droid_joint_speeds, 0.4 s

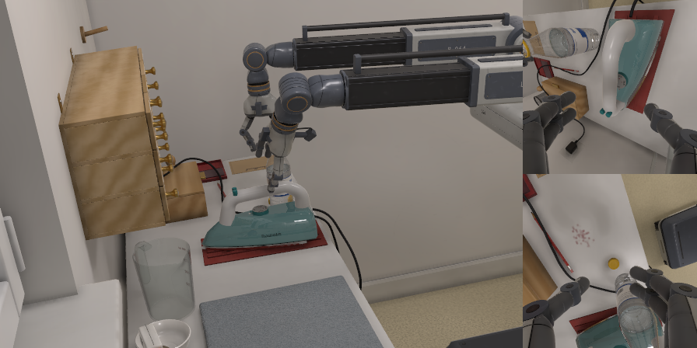R joints 10 93 260 1 -93 -170, 721 -279 159, 0 2 -100, -95 33 1, 50, tips 0 -34 145, 12 33 146, -12 33 146. L joints -4 94 238 28 -78 -87, 764 2 210, 24 -48 -85, 4 88 -48, 85, tips 0 52 146, 12 -50 147, -12 -51 147. Torso joints 659. Camera 988 1544 867, -12 -91 -39, -98 18 -11

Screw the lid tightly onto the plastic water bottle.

[-0.07, -0.25, 0.019, -0.03, 0.26, 0.03, 0.60, 0.000, 0.000, 0.000, 0.000, 0.000, 0.000, 0.000, 0.000, 0.000, 0.00, 0.00, 0.000, 0.00, 0.00, 0.00, 0.32, 0.000, 0.000, 0.000, 0.000, 0.000, 0.000, 0.000, 0.000, 0.000, 0.000]
